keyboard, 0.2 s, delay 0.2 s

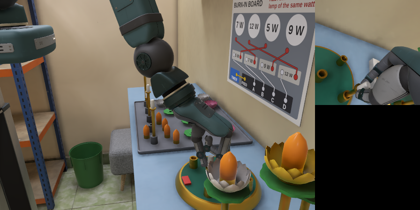R 97 287 413, 0 100 0, 87 0 -48, 0, tips 15 36 124, 16 57 125, 7 45 63. Base. Camera 1193, -1 36 93, 100 3 0

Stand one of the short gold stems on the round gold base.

> d1 r1 x1 thumb 0 -4 1 index 0 5 1
